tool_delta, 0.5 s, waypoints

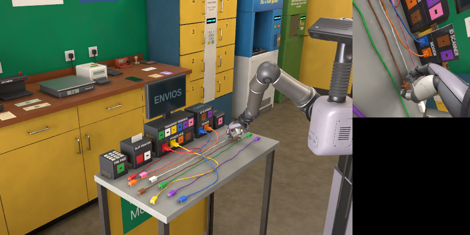R 295 750 1641, 15 96 24, -84 0 54, 26, tips 12 20 104, 20 59 105, 5 59 105, -8 33 55. Base. Camera 1617, 0 36 93, 100 1 0

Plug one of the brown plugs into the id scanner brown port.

R501500503500500500485t500507500i500491500m500491500r500500500 B500500500
